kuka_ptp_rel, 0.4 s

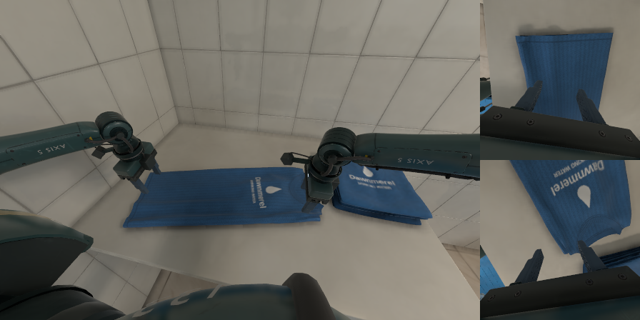R joints 101 25 -111 102 -91 67 -20, 467 -60 935, 16 6 -99, 98 11 17, 66. L joints 59 87 -65 115 -99 79 -55, 386 418 933, 13 1 -99, 99 10 13, 66. Torso joints 402. Base. Head 18 40. Camera 110 26 1340, 73 24 -64, 31 -95 0

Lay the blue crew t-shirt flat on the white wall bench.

R: PTP_REL {A1 -0.78, A2 -4.85, A3 0.71, A4 -1.29, A5 -0.17, A6 0.90, A7 13.73}
L: PTP_REL {A1 4.91, A2 -11.83, A3 -1.25, A4 -12.45, A5 -0.87, A6 5.06, A7 -12.51}
